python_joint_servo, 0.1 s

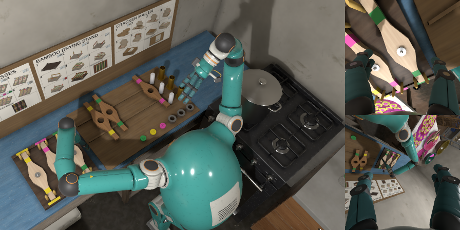R joints 169 53 -50 79 -37 93 154, 182 37 636, 0 67 -75, -64 58 51, 126, tips 0 -75 146, 12 74 147, -12 74 147. L joints 99 98 -77 105 -79 80 -94, 472 409 88, 1 -1 -100, -55 -84 0, 126, tips 0 72 146, 12 -71 147, -12 -71 147. Torso joints 398. Base. Camera -300 628 1600, 36 -42 -83, -61 -78 13
right.servo_j([2.953, 0.919, -0.881, 1.379, -0.638, 1.621, 2.689])
right.gripper.move(0.126)
right.move_thumb(0.000, -0.075, 0.146)
right.move_index(0.012, 0.074, 0.147)
right.move_middle(-0.012, 0.074, 0.147)
left.servo_j([1.725, 1.708, -1.346, 1.825, -1.380, 1.401, -1.635])
left.gripper.move(0.126)
left.move_thumb(0.000, 0.072, 0.146)
left.move_index(0.012, -0.071, 0.147)
left.move_middle(-0.012, -0.071, 0.147)
torso.move(0.398)
base.move(0.000, 0.000, 0.000)

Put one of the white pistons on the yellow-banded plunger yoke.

left.servo_j([1.723, 1.716, -1.344, 1.845, -1.381, 1.399, -1.622])
left.gripper.move(0.106)
left.move_thumb(0.000, 0.062, 0.145)
left.move_index(0.012, -0.061, 0.146)
left.move_middle(-0.012, -0.060, 0.146)
